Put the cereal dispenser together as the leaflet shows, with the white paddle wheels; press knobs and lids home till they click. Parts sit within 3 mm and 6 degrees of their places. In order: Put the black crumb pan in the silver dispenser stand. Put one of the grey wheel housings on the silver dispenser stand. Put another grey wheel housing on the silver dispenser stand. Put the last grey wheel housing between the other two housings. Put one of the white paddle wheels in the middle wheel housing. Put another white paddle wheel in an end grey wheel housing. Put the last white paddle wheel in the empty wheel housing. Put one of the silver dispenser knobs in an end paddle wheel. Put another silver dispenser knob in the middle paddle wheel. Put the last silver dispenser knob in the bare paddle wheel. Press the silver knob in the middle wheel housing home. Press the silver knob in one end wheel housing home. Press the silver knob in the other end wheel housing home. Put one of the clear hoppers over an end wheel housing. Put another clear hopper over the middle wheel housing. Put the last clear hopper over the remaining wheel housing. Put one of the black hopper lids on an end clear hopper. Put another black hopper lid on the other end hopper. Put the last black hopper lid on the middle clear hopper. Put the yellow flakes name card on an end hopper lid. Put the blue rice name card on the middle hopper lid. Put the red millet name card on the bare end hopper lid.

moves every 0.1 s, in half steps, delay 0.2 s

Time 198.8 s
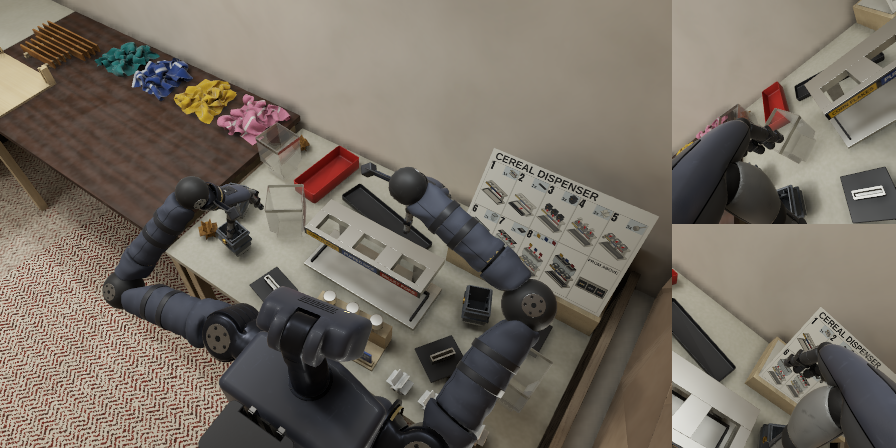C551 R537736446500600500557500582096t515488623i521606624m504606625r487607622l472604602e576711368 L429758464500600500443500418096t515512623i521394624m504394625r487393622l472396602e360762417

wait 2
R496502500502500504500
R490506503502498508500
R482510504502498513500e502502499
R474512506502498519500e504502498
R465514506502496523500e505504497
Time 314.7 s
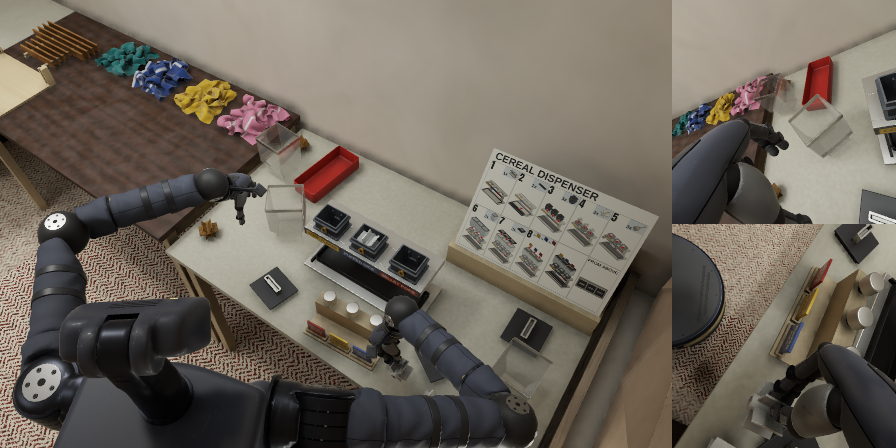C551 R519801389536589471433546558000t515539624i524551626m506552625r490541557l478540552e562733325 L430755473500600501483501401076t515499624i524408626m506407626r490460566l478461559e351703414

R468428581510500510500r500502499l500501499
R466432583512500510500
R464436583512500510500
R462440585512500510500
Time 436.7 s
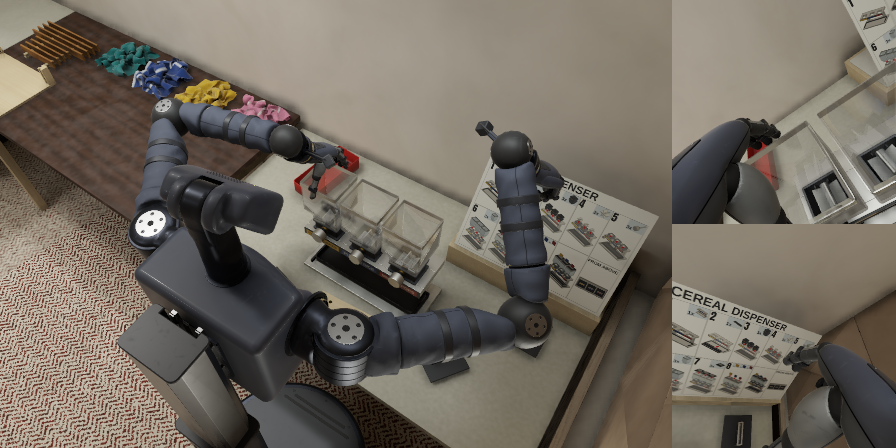C551 R593719438500600496590502543096t515487623i524606624m506607625r490541571l479538564e573716363 L484742480504600495439498421096t515518620i521387620m504388622r487386618l472390598e393700496

R501508497500504500500t500513502i500493501m500492500r500500499l500501498 L500492500
R505524493500510500500t500517502i500488501m500488500e503496479 L500474500
R511548486500518500500t500515501i500487500m500488500r500500499e504500467 L500454500
R517570476502528499500t499511500i500489500m500488500 L498436501
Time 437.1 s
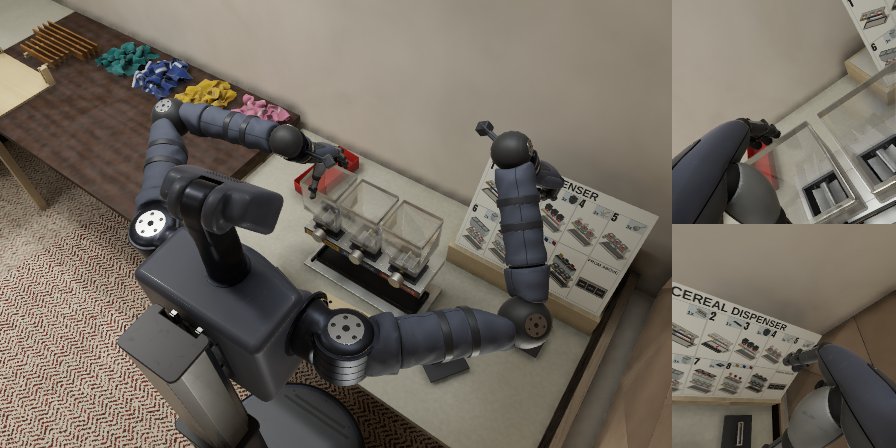C551 R594721437499600496592502540086t516498625i524598626m506599625r490540567l479539560e574716361 L484740481504600495439498421096t515518620i521387620m504388622r487386618l472390598e393699496

R521588470502534499500t499511500i500488500m500488500 L491438509
R524594471502536499500t500513500i500487500m500488500 L482456522
R522596472502538499500t500510500i500488500m500488500 L469482537
R520598473502538499500t500503500i500499500m500498500 L457508554498502501500
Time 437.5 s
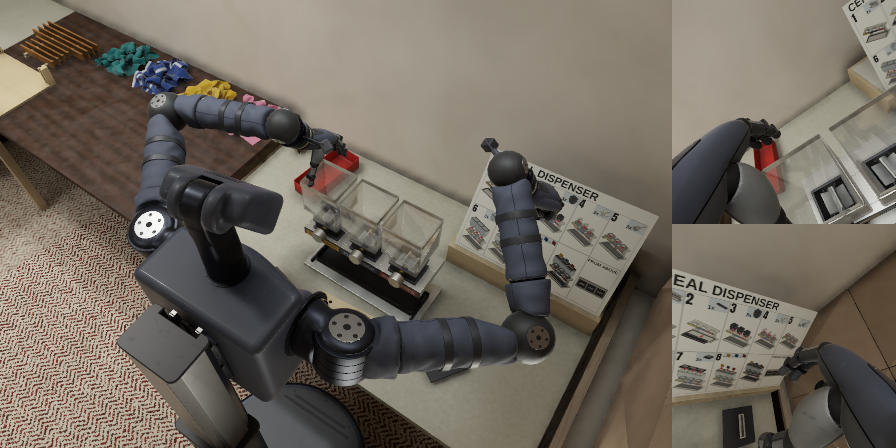C551 R598738432499600497598501518055t515513625i524582625m506584625r490540566l479539560e574722354 L482728483504600495439498421096t515518620i521387620m504388622r487386618l472390598e390694495

R521596470499538498500t501519496i499492499m500491498r500500498l500500498 L450534562
R521596470499538498500t500499500i500499500m500498500r499500500l500500499 L451554564
R522598472502540499500t501516496i499488498m500489498r500500499l500500499e491530491 L457568558e439534485
R524600471502538499500t500493501i501500500m500500501r500500501l500500501e490530494 L470576548e455532486
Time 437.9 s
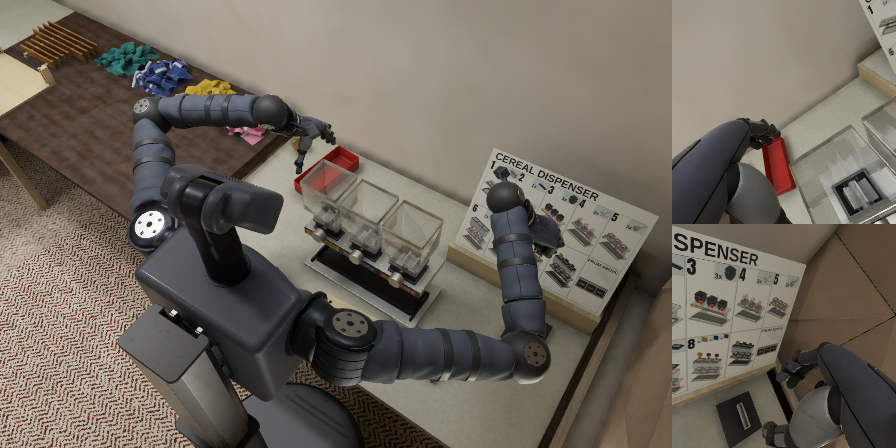C551 R603759425499600498599500489033t515526623i523574625m506575624r490540565l479539559e572730350 L472734495503600494438497421096t515518620i521387620m504388622r487386618l472390598e377700493

R524600471500538500500e490532498 L482572536502498499500e471530492
R523602469500538500500i501505501m500503501 L492558524e482522495
R524604471501538497500 L495538513
R520606473501536497500 L498516505
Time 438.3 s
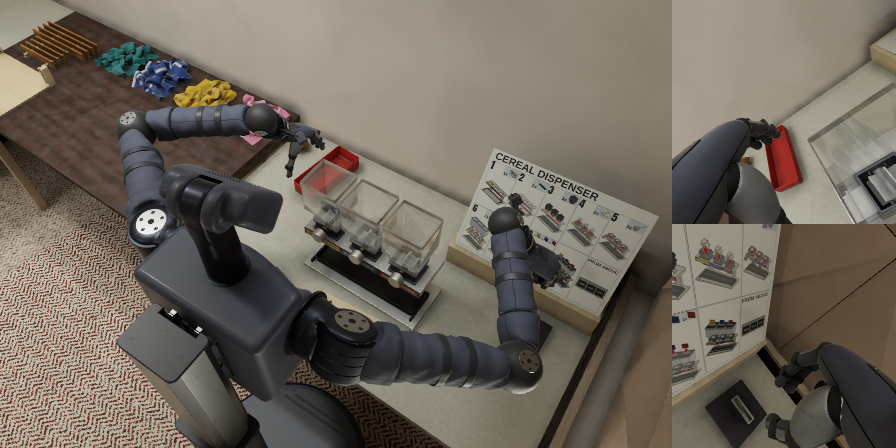C551 R607778420499600499594501465037t515522624i524573625m506574625r490540566l478539560e570737349 L468748503503600495439498421096t515518620i521387620m504388622r487386618l472390598e370706491

R517604476502530499500
R513602480502524499500
R509592487500516500500
R504570494500508500500
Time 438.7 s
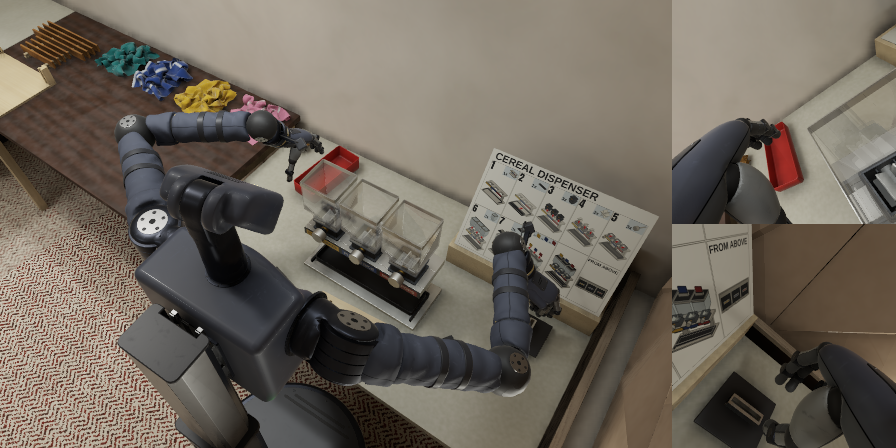C551 R612804414500600500581500441040t515520624i524574625m506574625r490540566l478539560e566746352 L467751504504600495439498421096t515518620i521387620m504388622r487386618l472390598e369707491

R502544499e492510511
R500520500 L499500498
hold
hold
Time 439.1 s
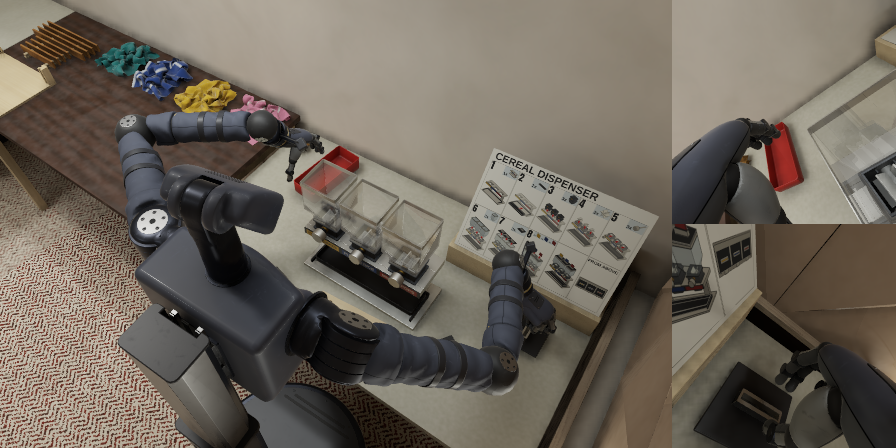C551 R612815413500600500579500438040t515520624i524574625m506574625r490540566l478539560e564749355 L468751504504600495439498421096t515518620i521387620m504388622r487386618l472390598e369706491

hold
R500512500t500505500i500495500m500495500
R500524500
R498532501t500505500i500495500m500495500
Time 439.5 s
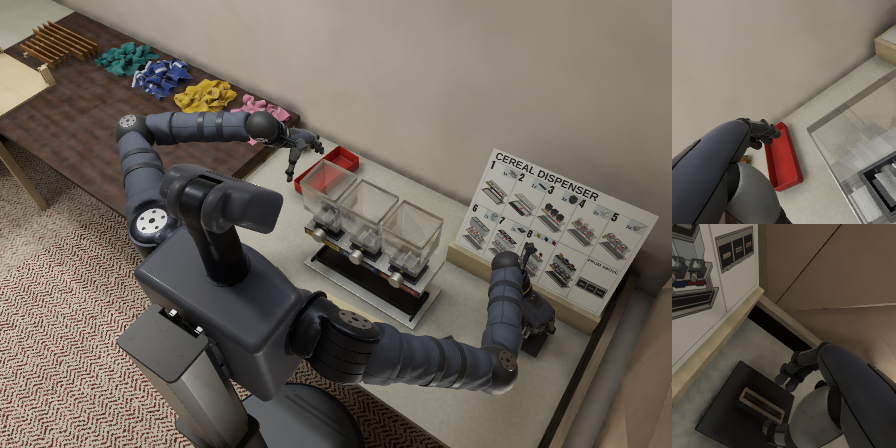C551 R612815413500600500579500438038t515521624i524573625m506573625r490540566l478539560e564749355 L468751504504600495439498421096t515518620i521387620m504388622r487386618l472390598e369706491

R500532500499498498500t500504500i500495500m500495500
R500530500t500504500i500495500m500495500
R500528500t500504500i500495500m500495500
R500518500t500504500i500495500m500495500 L500500500
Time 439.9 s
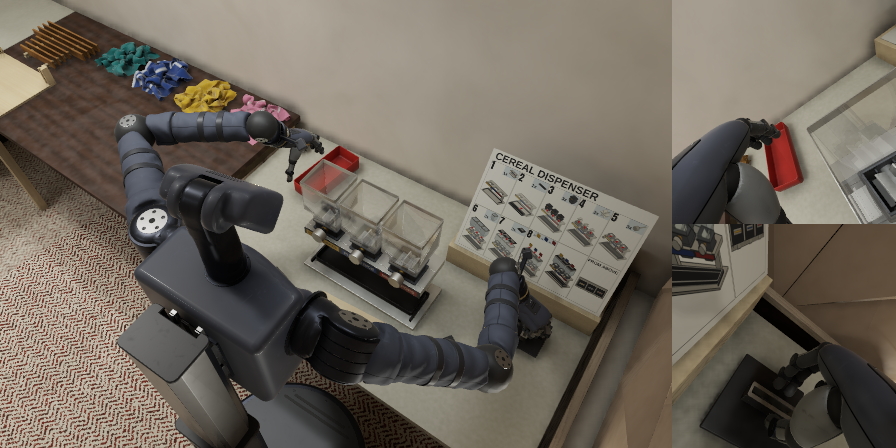C551 R612823413500600500579500439023t515527624i524566625m506565625r490540566l478539560e562752357 L468751504504600495439498421096t515518620i521387620m504388622r487386618l472390598e369706491

Rt500504500i500495500m500495500
Rt499504500i500495500m500495500
Rt499502500i500495500m500495500
Rt500505499i499498499m500498499
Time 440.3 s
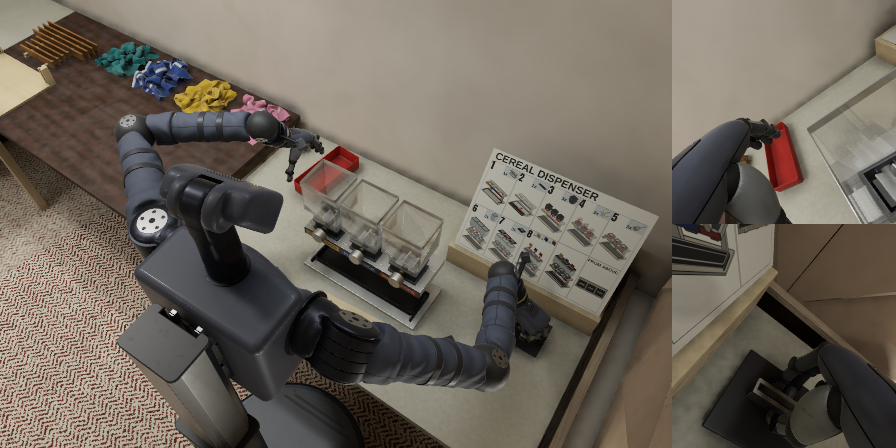C551 R612825413500600500579500439016t515530625i524561626m506560626r490540566l478539560e561753357 L468751504504600495439498421096t515518620i521387620m504388622r487386618l472390598e369706491

Rt501514496i499495498m500495497r500500498l501500498
Rt502523492i498492496m499492495r500500497
Rt502523491i498490496m499490495r500500497l501500497
Ri498489496m499489495r500500497
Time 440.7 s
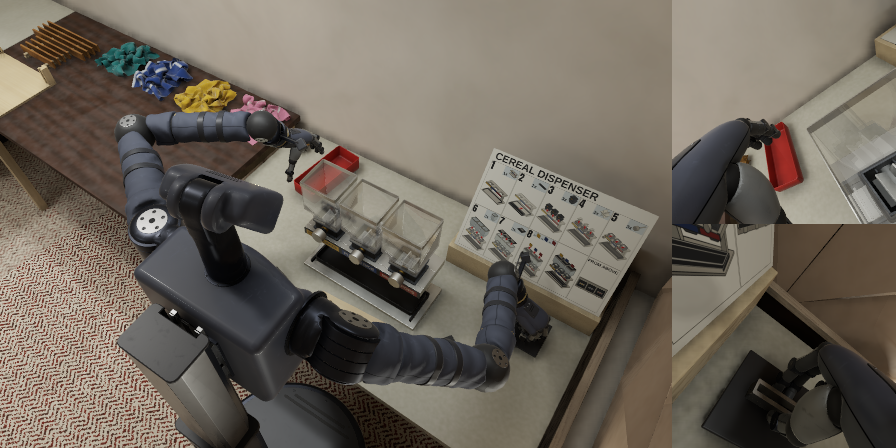C551 R612825413500600500579500439013t515532624i524560625m506560625r490540564l479539558e561753357 L468751504504600495439498421096t515518620i521387620m504388622r487386618l472390598e369706491

Ri498488496r500500497l501500497
Rr500500497
Rr500500497l500500498
R500496500t502522492r500501497l500500498
